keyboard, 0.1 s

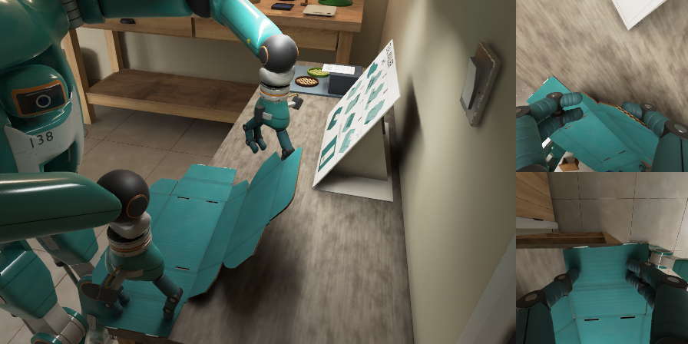R -177 564 417, -1 100 0, -98 -1 20, 67, tips 0 -42 146, 12 42 147, -12 42 147. L 33 472 744, -5 100 1, 61 4 -79, 49, tips 0 34 131, 12 -32 130, -12 -32 131. Base. Camera 1383, 1 57 82, 100 -2 0

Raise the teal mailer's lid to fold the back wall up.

R> x1 index 0 -1 0 L> a18 r9 w4 j1 x2 thumb 0 -1 1
